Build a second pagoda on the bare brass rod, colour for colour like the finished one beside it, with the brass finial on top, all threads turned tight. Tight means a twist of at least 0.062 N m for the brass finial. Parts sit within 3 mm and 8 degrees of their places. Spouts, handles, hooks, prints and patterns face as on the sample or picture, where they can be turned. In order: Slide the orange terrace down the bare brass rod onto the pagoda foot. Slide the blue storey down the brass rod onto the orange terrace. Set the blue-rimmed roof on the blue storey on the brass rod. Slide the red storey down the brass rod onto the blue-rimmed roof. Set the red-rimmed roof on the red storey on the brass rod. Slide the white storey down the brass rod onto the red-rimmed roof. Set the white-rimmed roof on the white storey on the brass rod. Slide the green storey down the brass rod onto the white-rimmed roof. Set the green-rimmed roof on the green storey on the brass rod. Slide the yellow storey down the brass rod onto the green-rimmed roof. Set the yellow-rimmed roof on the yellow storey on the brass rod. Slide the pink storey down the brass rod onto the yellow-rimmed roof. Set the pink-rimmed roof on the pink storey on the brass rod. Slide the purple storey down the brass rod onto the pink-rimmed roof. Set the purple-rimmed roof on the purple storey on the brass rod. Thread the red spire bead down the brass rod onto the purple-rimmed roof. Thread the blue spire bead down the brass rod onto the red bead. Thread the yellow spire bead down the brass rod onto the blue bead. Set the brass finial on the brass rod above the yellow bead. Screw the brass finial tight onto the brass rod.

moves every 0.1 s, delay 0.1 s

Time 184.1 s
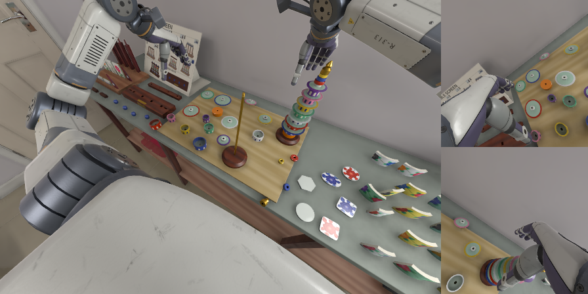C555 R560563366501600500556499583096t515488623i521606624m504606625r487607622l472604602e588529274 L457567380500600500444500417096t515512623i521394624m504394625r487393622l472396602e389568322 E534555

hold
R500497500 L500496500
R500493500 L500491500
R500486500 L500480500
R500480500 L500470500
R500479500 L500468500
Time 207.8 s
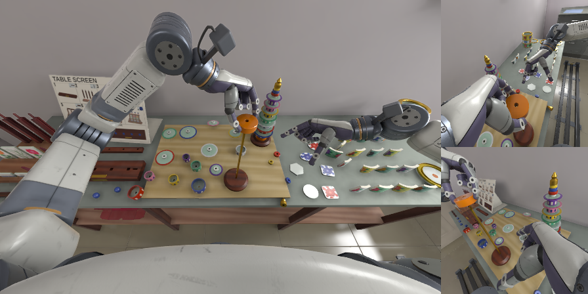C552 R555590320434567466454500589072t515488623i515605624m507544575r490540567l479539560e636556242 L512564320533588466429499430033t516486624i515420625m506455562r490458556l478458550e410569314 E500552

hold
hold
hold
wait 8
L499503499
L499507499
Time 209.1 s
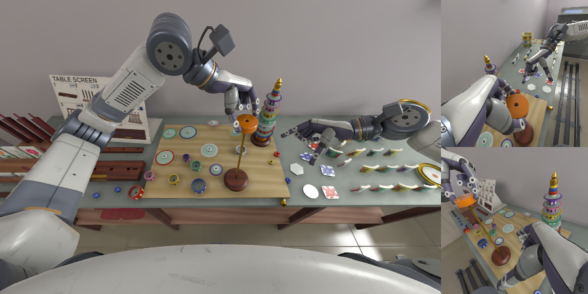C552 R555590320434567466454500589072t515488623i515605624m507544575r490540567l479539560e636556242 L512564320533588466429499430033t516486624i515420625m506455562r490458556l478458550e410569314 E500552

L499512499
L499515500
L500518500
L500521500
L500530500
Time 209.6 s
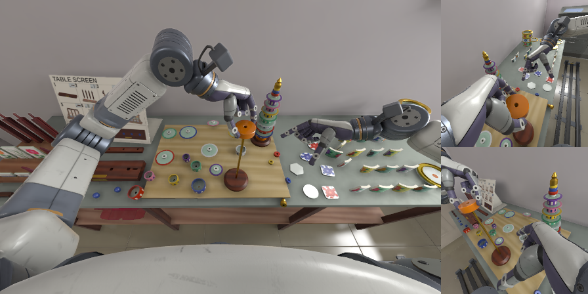C552 R555590320434567466454500589072t515488623i515605624m507544575r490540567l479539560e636556242 L512570320533588466429500430033t516486624i515420625m506455562r490458556l478458550e408573313 E500552

L499539500
L500548500
L500552500
L500553500
L500552500
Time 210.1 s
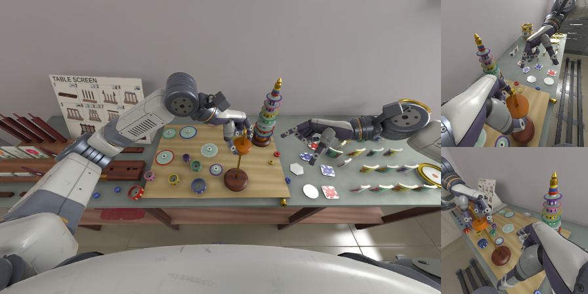C552 R555590320434567466454500589072t515488623i515605624m507544575r490540567l479539560e636556242 L512589320533588466429499430033t516486624i515420625m506455562r490458556l478458550e405584307 E500552

L500552500
L499553500
L499552500
L500553500
L500551500
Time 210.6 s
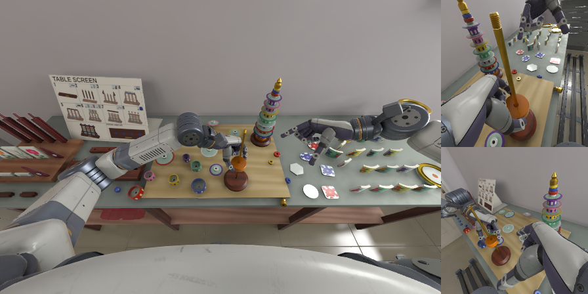C552 R555590320434567466454500589072t515488623i515605624m507544575r490540567l479539560e636556242 L512615320533588466429499430033t516486624i515420625m506455562r490458556l478458550e401597297 E500552

L500547500
L500538500e498510489
L500527500t500488499i501511499r500499500
L499515501t500496500i500504500r500499500
L500507500t500501500i500499500r500501500
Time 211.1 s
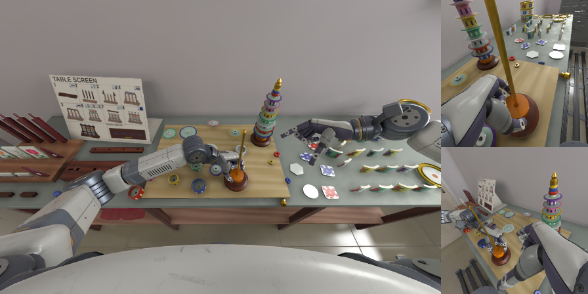C552 R555590320434567466454500589072t515488623i515605624m507544575r490540567l479539560e636556242 L512635320533588466429499430033t516486624i515420625m506455562r490458556l478458550e401604291 E500552

L500502500t500503500i500497500r500501500
Lt500505500i500495500
Lt500508500i500492500m500501505r500501504l500502504
Lt500506500i500495500m500501506l500501503
Lt500503500i500498500m500499507r500501507l501502505
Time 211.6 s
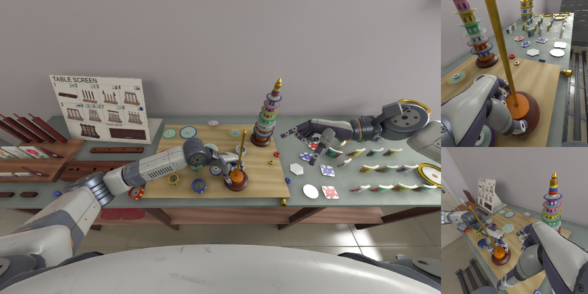C552 R555590320434567466454500589072t515488623i515605624m507544575r490540567l479539560e636556242 L512638320533588466429500430042t515492624i515414626m506456564r490458557l478459551e401605290 E500552

Lm500500506l501501502
Lm500500505r500500504l500500502
Lr500500502l500500502
L500499500t500502500i500498500m500500502r500500502
L498496502l500500502
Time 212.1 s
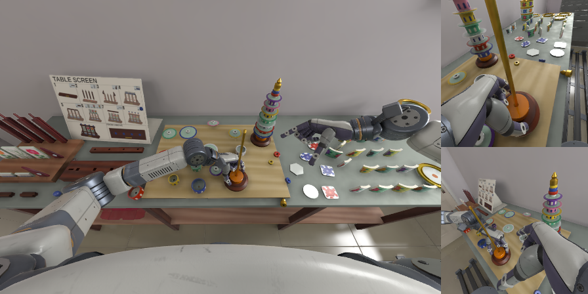C552 R555590320434567466454500589072t515488623i515605624m507544575r490540567l479539560e636556242 L512638320533588466429500430046t515495624i515412625m506456573r490459564l478460556e401605290 E500552

L494492506i500498500
L485489515l501500501
L475488520l501500501
L463488513500496500500
L455489498500493500500l500501501
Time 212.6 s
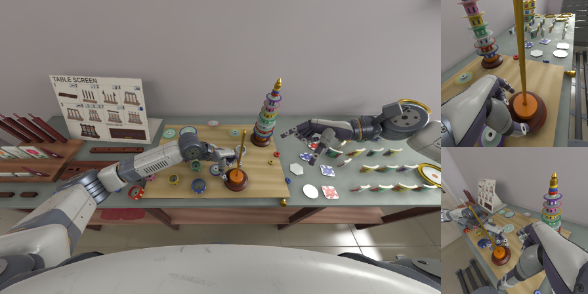C552 R555590320434567466454500589072t515488623i515605624m507544575r490540567l479539560e636556242 L506634325533588466429500430049t515497624i515409626m506456574r490460566l479460559e397602291 E500552

L452489484500490500500
L452490476500489500500
L453491474500488500500
L456494475500489500500
L465505480499492500500
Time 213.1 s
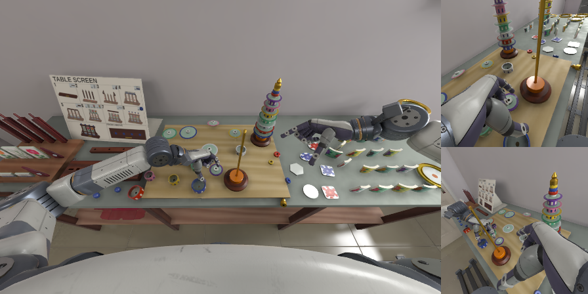C552 R555590320434567466454500589072t515488623i515605624m507544575r490540567l479539560e636556242 L486630320537588472440500420049t515497624i515409626m506456574r490460566l479461560e377594275 E500552

L475516485499494500500
L486520493
L495516497
L499510500
hold
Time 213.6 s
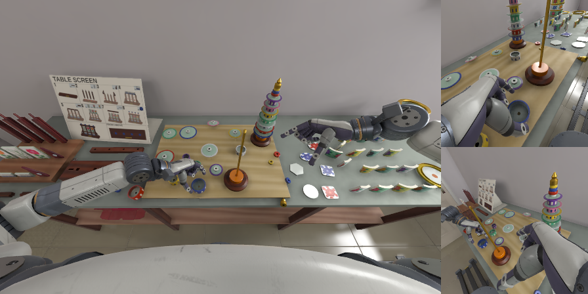C552 R555590320434567466454500589072t515488623i515605624m507544575r490540567l479539560e636556242 L472635312541588476449500414049t515497624i515409626m506456574r490460566l479461560e368590263 E500552

hold
hold
hold
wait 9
L501505500t500497500i500503500
L501510500
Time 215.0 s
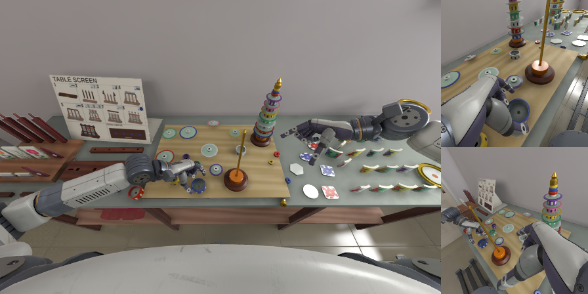C552 R555590320434567466454500589072t515488623i515605624m507544575r490540567l479539560e636556242 L472636312540588475449499414049t515497624i515409626m506456574r490460566l479461560e368590263 E500552

L500514500t500492500i500508500m500500498r500500498l500499498
L500514500t500498500i500502500m500501500r500501500l501500500
L500512500t500493500i500506500m500500499r500500499l500500499
L500508500t500496500m500500501r500500501l500500501
Li500504500
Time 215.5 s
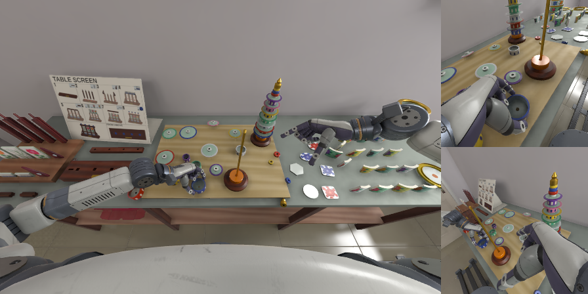C552 R555590320434567466454500589072t515488623i515605624m507544575r490540567l479539560e636556242 L473642312540588475449499414037t515489625i515417626m506457573r490460565l479461559e369592262 E500552

Lt500502500i500501500
L500501500t499496500i500505500
Lt500490499i501511499m500500497r500500497l501500498
Lt500486498i501515498
Lm500500497r500500497l501500497
Lt501485498i501516498m500500497r500500497
Li501515498m500500497r500500497l500500498
L500499500m500500497r500500497l500500498
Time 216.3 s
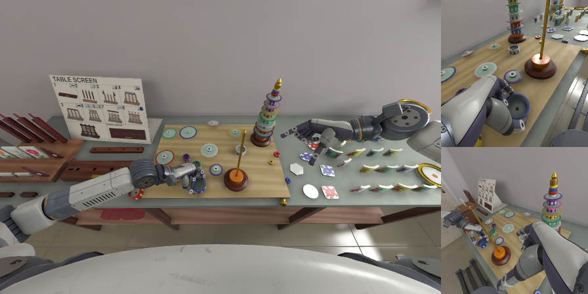C552 R555590320434567466454500589072t515488623i515605624m507544575r490540567l479539560e636556242 L473643312541588475449499414034t515487624i515421625m506456570r490460562l479461556e369593262 E500552

L500494500
L501486501m500500497r500499497l500499498
L505475502
L512466502500501500500m500500497l500499498
L524459503500503500500r499499498l500499498e511501526
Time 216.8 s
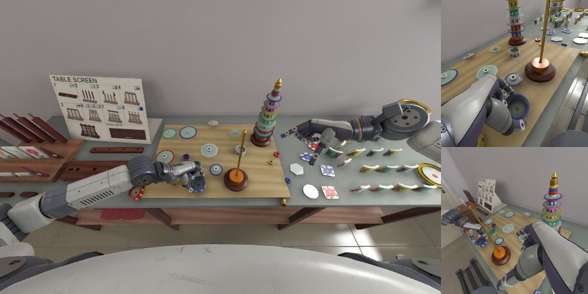C552 R555590320434567466454500589072t515488623i515605624m507544575r490540567l479539560e636556242 L473639312541588476449500414034t515487624i515421625m506456566r490459558l479460553e369591263 E500552

L532457504500504500500e520505535
L536454505500504500500m500499499r500499499l500499499e525505541
L533453505500504500500
L528448505500504500500m500499499r500498499
L522447504500504500500
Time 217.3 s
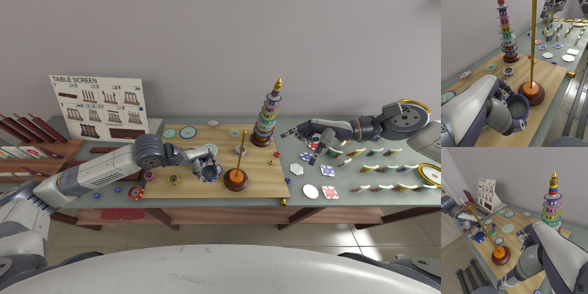C552 R555590320434567466454500589072t515488623i515605624m507544575r490540567l479539560e636556242 L486619314539588474445499416034t515487624i515421625m506456563r490458556l478458551e378593279 E500552

L515444503500504499500
L510442503500504499500
L507442503500504500500
L506442503500504500500
L506443504500504500500
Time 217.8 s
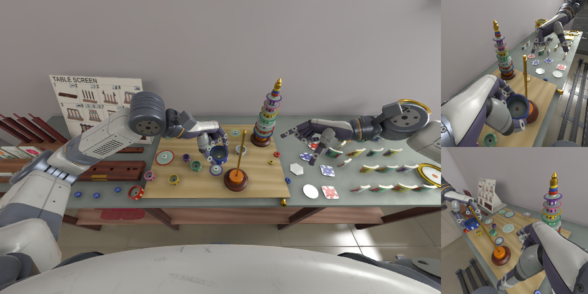C552 R555590320434567466454500589072t515488623i515605624m507544575r490540567l479539560e636556242 L495589316537588471439500421034t515487624i515421625m506455563r490457555l478458551e388583296 E500552

L507443504499503500500
L514447505499503500500
L523455506500503500500
L534473508
L539491508
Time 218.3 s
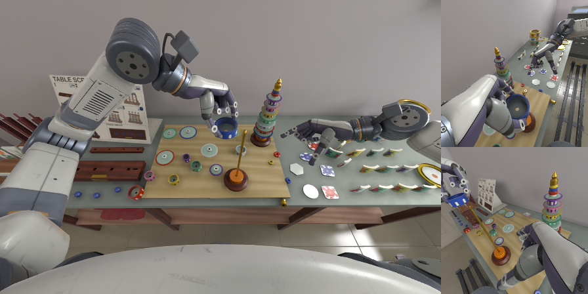C552 R555590320434567466454500589072t515488623i515605624m507544575r490540567l479539560e636556242 L500562318535588469434499424034t515487624i515421625m506455563r490457555l478458551e399568310 E500552

L529506506
L515511503500500499500
L503510501
hold
hold
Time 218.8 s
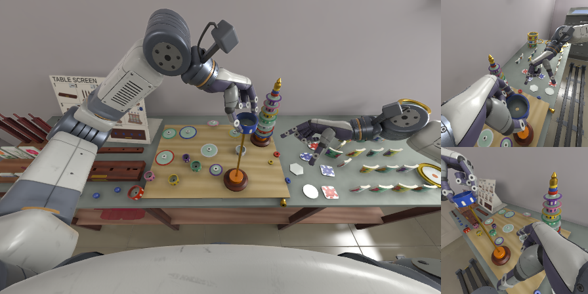C552 R555590320434567466454500589072t515488623i515605624m507544575r490540567l479539560e636556242 L512563320535588468434499425034t515487624i515421625m506455563r490457555l478458551e409567314 E500552

hold
hold
hold
hold
hold
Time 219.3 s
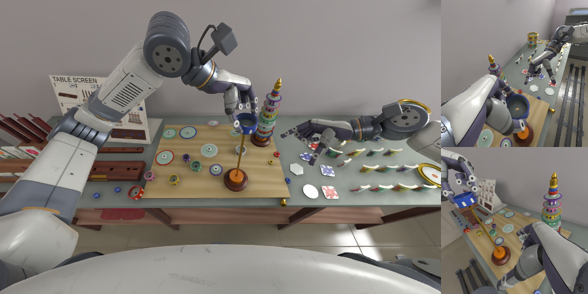C552 R555590320434567466454500589072t515488623i515605624m507544575r490540567l479539560e636556242 L512563320536588468434500425034t515487624i515421625m506455563r490457555l478458551e409567314 E500552

hold
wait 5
L500504499
L500508499
L500513499
L500516500t500485498i502515498
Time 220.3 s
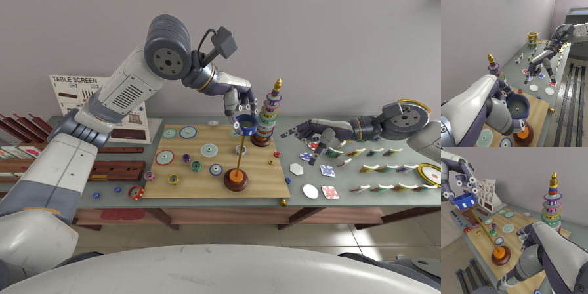C552 R555590320434567466454500589072t515488623i515605624m507544575r490540567l479539560e636556242 L512564320536588468434500425034t515487624i515421625m506455563r490457555l478458551e408568314 E500552

L500521500
L500525500
L500535500500499500500e492517491
L500546500
L500553500500498500500
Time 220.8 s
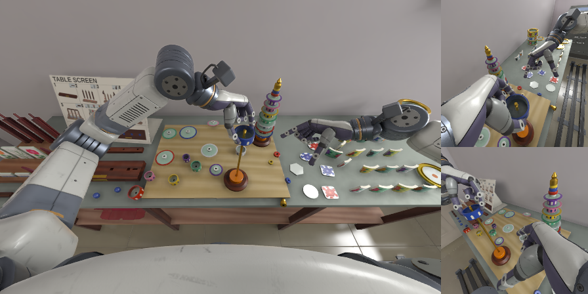C552 R555590320434567466454500589072t515488623i515605624m507544575r490540567l479539560e636556242 L512576320536588468434500425034t514487624i515421625m506455563r490457555l478458551e406575311 E500552

L500555500
L500556500
L499555500500499500500
L499556500
L500555500500498500500
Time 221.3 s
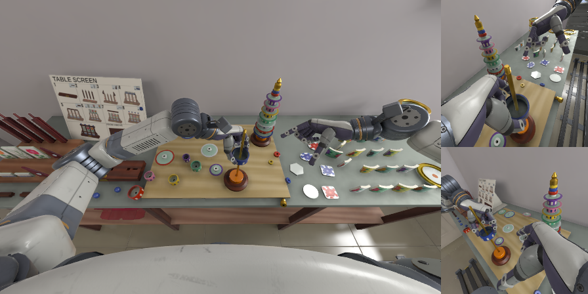C552 R555590320434567466454500589072t515488623i515605624m507544575r490540567l479539560e636556242 L512603320536588469435500424034t514487624i515421625m506455563r490457555l478458551e401590302 E500552

L500554500
L500550500
L499540500501499500500t502485499
L500528500
L500516500
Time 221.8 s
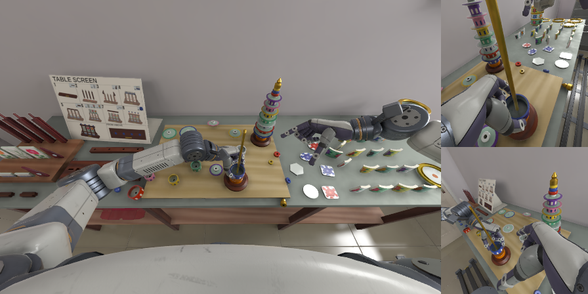C552 R555590320434567466454500589072t515488623i515605624m507544575r490540567l479539560e636556242 L512628320537588470437500422034t514487624i515421625m506455563r490457555l478458551e400601293 E500552

L500508500
hold
hold
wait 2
Li501515498
Lt501488499i500510499
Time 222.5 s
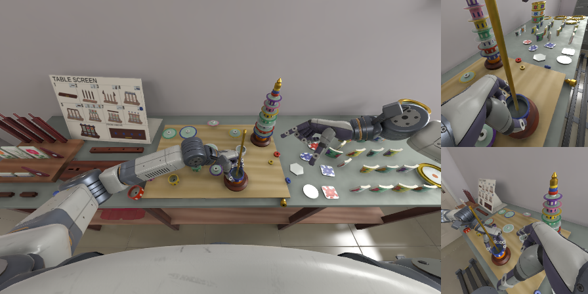C552 R555590320434567466454500589072t515488623i515605624m507544575r490540567l479539560e636556242 L512632320537588470437500422034t515487625i515421625m506455563r490457555l478458551e400603291 E500552

Lt501499502i500497502m500501503r500501501
Lt500512501i500487501m500501507r500501502l500501501
Lt500520499i500477498m500502508r500502505l501502505
Lt500522497i501480497m500501508r500502508l501502507
Li501488497m500500505
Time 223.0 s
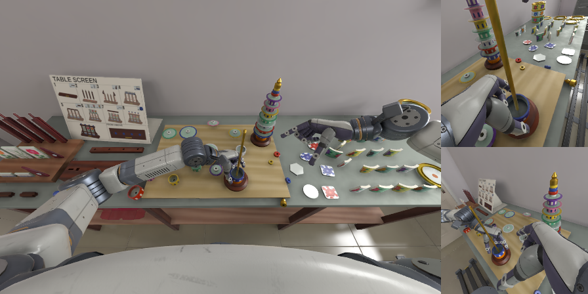C552 R555590320434567466454500589072t515488623i515605624m507544575r490540567l479539560e636556242 L512632320537588470437500422057t515502625i515402625m506457570r490459559l478460554e400603291 E500552

Lr500501504l500501504
Lr500500502l500500502
Lr500500502
hold
L499498501t499485501i499516500e498495503
L495494504t500484499i500519496
L488487510t500486497i500517491
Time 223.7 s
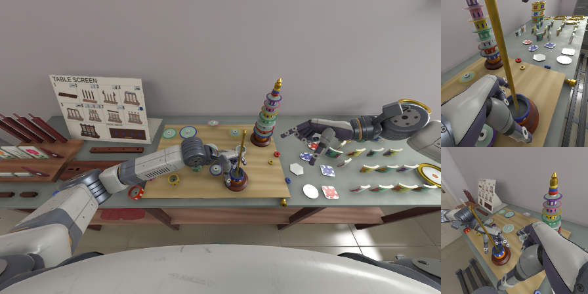C552 R555590320434567466454500589072t515488623i515605624m507544575r490540567l479539560e636556242 L512632320537588470437500422065t515508624i515400624m506457574r490460566l479461560e399603292 E500552

L479479517t500490491i501513485
L471474525500499500500t501489484i501511488
L467475533500497500500t501490486i501503493
L467481540499494500500t500492492i500502499
L468490546499491500500t500497498i500502500
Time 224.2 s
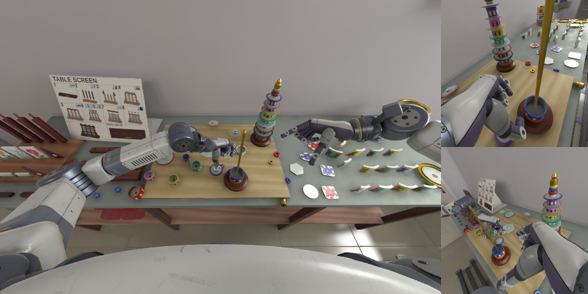C552 R555590320434567466454500589072t515488623i515605624m507544575r490540567l479539560e636556242 L501622330538588471439500421029t517485609i516424608m506457574r490460566l479461560e392594293 E500552

L470498550500488500500t500499499i500501500
L471501551500488500500t500496499i500503499m500500499r500500499l500500499
L470502551500487501500t500499500i500501500m500499500r499500500l501500500
L469502551500488501500t500497499i501504499m500500499r500500499l500500499
L468504549501487500500t500501500i500500501m500500501r500500501l500500501
